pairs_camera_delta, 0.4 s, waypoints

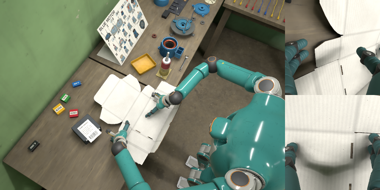R 57 61 1400, -50 19 84, 38 -83 41, 126, tips 0 -76 145, 12 74 146, -12 76 146. L -120 195 1274, -5 -23 97, 61 -78 -15, 92, tips 0 55 146, 12 -54 147, -12 -54 147. Base. Camera 2086, 5 -46 -89

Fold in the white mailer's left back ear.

R: position x=+1 y=+7 z=+16 rotation rx=+1.0 ry=+1.6 rz=-0.7 grip=-7 thumb thumb_x=+0 thumb_y=+9 thumb_z=+3 index index_x=+0 index_y=+0 index_z=+1 middle middle_x=+0 middle_y=-18 middle_z=+6 | L: position x=+13 y=-23 z=+16 rotation rx=-3.1 ry=+3.4 rz=-1.9 grip=+1 thumb thumb_x=+0 thumb_y=+0 thumb_z=+0 index index_x=+0 index_y=+0 index_z=+0 middle middle_x=+0 middle_y=+1 middle_z=+0 | base forward=+0 left=+0 turn_left=+0.0
